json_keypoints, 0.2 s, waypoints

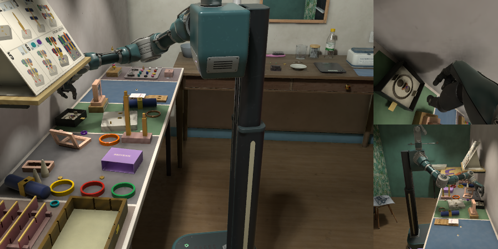R 609 -365 116, -16 -45 -88, 94 -35 1, 13, tips 15 27 125, 16 67 126, 6 43 74, -10 40 66, -21 39 59. Base. Camera 300 1244 707, -12 -90 -42, -99 13 0
{"arm": {"points": [628.2, -310.8, 221.7, 593.9, -358.8, 115.9, 624.7, -370.5, 116.4], "thumb": [15.2, 27.3, 124.8], "index": [15.6, 67.3, 125.6], "middle": [6.5, 43.1, 74.1], "ring": [-9.8, 40.1, 65.9], "little": [-21.4, 39.4, 59.2]}, "base": [0.0, 0.0, 0.000]}

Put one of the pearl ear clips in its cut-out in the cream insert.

{"arm": {"points": [623.6, -305.0, 218.7, 588.3, -354.1, 113.7, 619.4, -365.7, 113.9], "thumb": [14.8, 28.5, 124.0], "index": [15.4, 67.8, 125.7], "middle": [6.4, 43.1, 73.6], "ring": [-9.8, 40.0, 65.8], "little": [-21.2, 39.4, 59.3]}}
